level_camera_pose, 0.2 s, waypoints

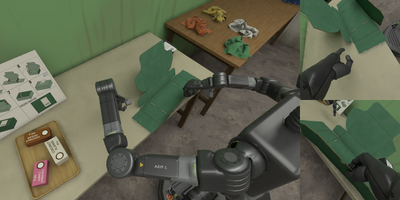R 308 810 672, -10 99 4, -91 -11 40, 0, tips 16 42 124, 21 55 126, 2 51 124, -13 47 121, -27 50 109. L -98 772 491, -17 94 -30, -46 -34 -82, 0, tips 38 -83 86, 27 -143 97, 5 -41 64, -10 -38 58, -21 -38 55. Base. Camera 1644, 8 79 61, 100 -10 0
R577702418490599504409489540000t500500500i500500500m500500500r500500500l500500500 L476693373483594470454466418000t500500500i500500500m500500500r500500500l500500500 B500500500

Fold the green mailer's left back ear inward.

R577706417492600504409491540000t506539476i498476488m502490495r501496498l499501500 L477698380478592468448461424000i500499500r500501501
